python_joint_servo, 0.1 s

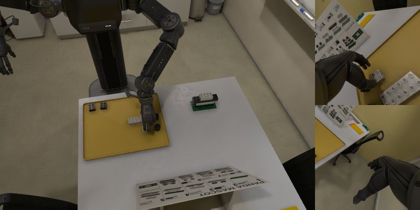R joints 27 107 -7 128 93 -66 38, 408 -353 1057, 0 0 -100, 100 0 0, 81, tips 13 -10 103, 18 89 104, 3 90 105, -11 90 102, -24 88 86. L joints 94 31 -117 78 63 -43 65, 657 159 812, 0 -1 -100, -100 4 0, 39, tips 13 -14 104, 20 -65 105, 5 -65 105, -8 -33 56, -18 -33 50. Torso joints 639. Base. Camera 1183 98 1709, -57 12 -81, 20 98 1
right.servo_j([0.471, 1.872, -0.121, 2.231, 1.632, -1.153, 0.656])
right.gripper.move(0.081)
right.move_thumb(0.013, -0.010, 0.103)
right.move_index(0.018, 0.089, 0.104)
right.move_middle(0.003, 0.090, 0.105)
right.move_ring(-0.011, 0.090, 0.102)
right.move_little(-0.024, 0.088, 0.086)
left.servo_j([1.639, 0.535, -2.049, 1.362, 1.092, -0.744, 1.135])
left.gripper.move(0.039)
left.move_thumb(0.013, -0.014, 0.104)
left.move_index(0.020, -0.065, 0.105)
left.move_middle(0.005, -0.065, 0.105)
left.move_ring(-0.008, -0.033, 0.056)
left.move_little(-0.018, -0.033, 0.050)
torso.move(0.639)
base.move(0.000, 0.000, 0.000)

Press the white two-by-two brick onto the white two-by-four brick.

left.servo_j([1.601, 0.520, -2.054, 1.335, 1.056, -0.722, 1.146])
left.move_thumb(0.012, -0.013, 0.104)
left.move_ring(-0.008, -0.034, 0.056)
